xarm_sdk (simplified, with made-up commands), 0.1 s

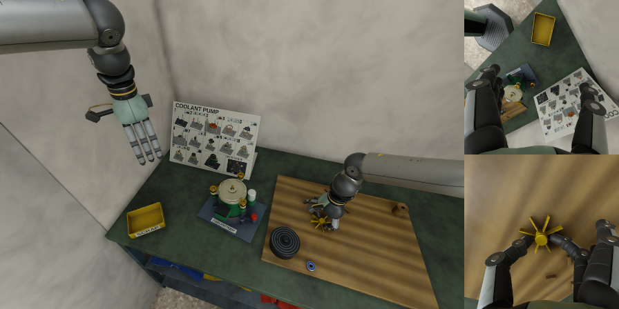R 509 -357 878, 0 0 -100, 96 27 0, 28, tips 0 -24 145, 23 89 139, 0 22 147, -23 91 138. L 587 244 1225, -1 0 -100, 87 49 0, 126, tips 0 76 145, 23 -74 147, 0 -74 147, -23 -74 147. Base. Head -1 45. Camera 138 -2 1618, 70 -1 -71, -2 -100 0
right.set_servo_cartesian([509.0, -356.8, 877.8, 179.8, 0.0, 105.9])
right.set_gripper_position(188)
right.move_thumb(0.0, -23.7, 144.6)
right.move_index(23.0, 89.4, 139.1)
right.move_middle(0.0, 21.9, 146.7)
right.move_ring(-23.0, 90.9, 138.2)
left.set_servo_cartesian([586.8, 244.5, 1225.5, -179.7, -0.4, 119.5])
left.set_gripper_position(850)
left.move_thumb(0.0, 75.7, 144.9)
left.move_index(23.0, -74.1, 146.5)
left.move_middle(0.0, -74.1, 146.5)
left.move_ring(-23.0, -74.1, 146.5)
base.move(0.0, 0.0, 0.0)
head.move(-1.1, 45.0)

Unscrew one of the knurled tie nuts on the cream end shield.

right.set_servo_cartesian([508.9, -357.1, 877.6, 179.8, 0.0, 105.9])
right.move_thumb(0.0, -23.6, 144.5)
right.move_index(23.0, 100.6, 130.7)
right.move_middle(0.0, 21.6, 146.6)
right.move_ring(-23.0, 101.1, 130.9)
left.set_servo_cartesian([586.9, 244.5, 1225.4, -179.7, -0.3, 119.5])
base.move(-0.1, 0.1, 0.0)
